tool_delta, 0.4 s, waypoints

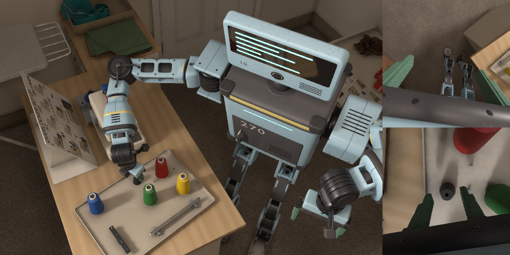R -208 1371 822, 12 98 17, 81 0 -59, 48. L 353 1024 459, -1 100 0, -90 -1 43, 110. Base. Camera 1430, 1 79 61, 100 -1 0

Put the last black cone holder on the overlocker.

R495501527500500500500 L500500500
